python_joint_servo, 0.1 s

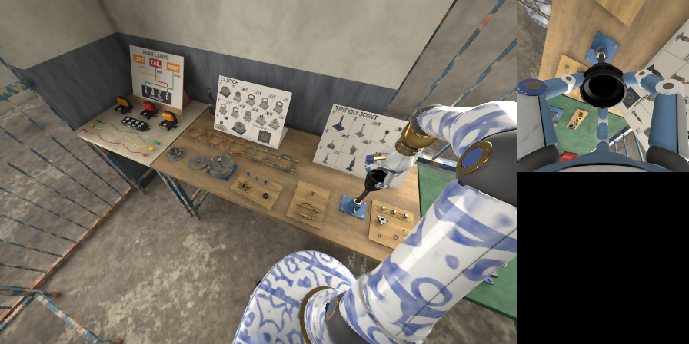R joints 9 23 3 98 -2 58 -6, 525 -49 1038, 2 0 -100, 100 1 2, 62, tips 0 -37 141, 33 20 141, -35 21 142. Torso joints 568. Base. Camera 7 181 1583, 54 25 -81, 42 -91 0
arm.servo_j([0.151, 0.405, 0.058, 1.704, -0.028, 1.012, -0.097])
arm.gripper.move(0.062)
arm.move_thumb(0.000, -0.037, 0.141)
arm.move_index(0.033, 0.020, 0.141)
arm.move_middle(-0.035, 0.021, 0.142)
torso.move(0.568)
base.move(0.000, 0.000, 0.000)

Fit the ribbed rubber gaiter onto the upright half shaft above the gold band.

arm.servo_j([0.151, 0.412, 0.058, 1.714, -0.028, 0.995, -0.098])
arm.gripper.move(0.047)
arm.move_thumb(0.000, -0.026, 0.138)
arm.move_index(0.017, 0.012, 0.136)
arm.move_middle(-0.017, 0.013, 0.137)
